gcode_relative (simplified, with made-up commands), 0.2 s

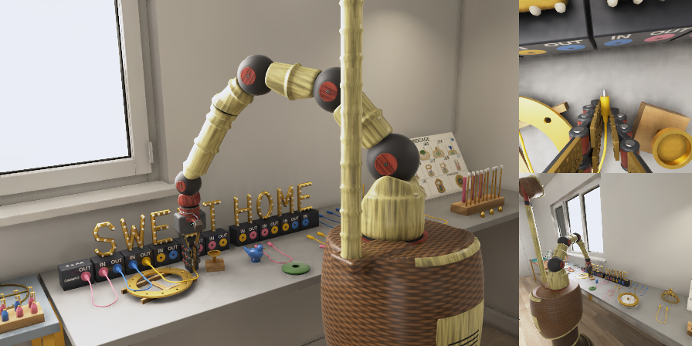R 602 305 21, 5 -1 -100, -7 -100 0, 10. Base. Camera -821 927 671, 83 -52 -22, -54 -84 -3

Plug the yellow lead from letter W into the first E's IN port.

G91 G1 X5.3 Y10.5 Z21.4 A0.2 B0.2 C0.3 S0.2
